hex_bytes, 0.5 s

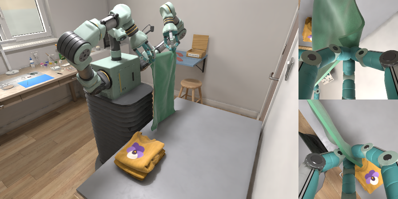R 2 268 869, 52 85 4, -7 9 -99, 0, tips 0 -5 147, 10 7 146, -4 4 148. L 133 268 1056, 11 84 -53, 91 12 39, 1, tips 0 9 144, 5 0 141, -10 -4 143. Base. Camera 1483, -1 50 87, 100 2 0

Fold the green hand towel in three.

60A6A97058B26CF838BF08008008008008008008008008009F36A76FB89C9217CCE8E800800800800800800800800800800800800
